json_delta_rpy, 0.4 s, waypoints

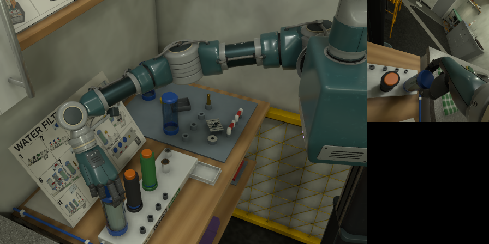R 561 85 190, 0 0 -100, -71 70 0, 53, tips 15 12 125, 24 80 126, 6 80 125, -10 41 65, -21 39 59. Base. Camera 283 708 962, 10 -76 -64, -99 -12 -2

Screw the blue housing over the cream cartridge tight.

{"arm": {"position": {"x": 0.7, "y": -1.7, "z": 0.3}, "rotation": {"roll": 0.5, "pitch": 0.0, "yaw": -44.8}, "grip": 0.37, "thumb": {"thumb_x": 2.0, "thumb_y": 21.0, "thumb_z": -3.0}, "index": {"index_x": -1.1, "index_y": -11.2, "index_z": -1.4}, "middle": {"middle_x": 0.0, "middle_y": -11.3, "middle_z": -2.3}, "ring": {"ring_x": 0.0, "ring_y": 0.0, "ring_z": -4.3}, "little": {"little_x": 1.0, "little_y": 1.0, "little_z": -4.8}}, "base": {"forward": 0.1, "left": 0.0, "turn_left": 0.0}}
